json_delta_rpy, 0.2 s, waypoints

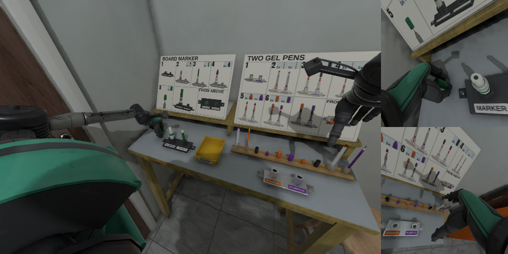R 595 33 227, 0 0 -100, 100 0 0, 96, tips 15 -12 123, 21 106 124, 4 106 125, -13 107 122, -28 104 102. L 408 657 21, 1 -1 -100, -76 -65 0, 12, tips 14 -32 124, 24 -59 125, 7 -59 125, -10 -43 56, -22 -42 51. Base. Camera 128 65 493, 53 62 -58, 71 -70 -10

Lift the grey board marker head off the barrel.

{"right": {"position": {"x": 0.3, "y": 0.0, "z": -0.2}}, "left": {"position": {"x": 0.1, "y": 0.1, "z": -0.1}, "grip": 0.00, "thumb": {"thumb_x": 0.0, "thumb_y": -1.5, "thumb_z": -0.5}, "index": {"index_x": -0.4, "index_y": 1.0, "index_z": -0.5}, "middle": {"middle_x": -0.1, "middle_y": 0.5, "middle_z": -0.5}, "ring": {"ring_x": -0.2, "ring_y": -0.3, "ring_z": -0.1}, "little": {"little_x": 0.4, "little_y": 0.0, "little_z": -0.1}}, "base": {"forward": -0.1, "left": 0.0, "turn_left": 0.0}}
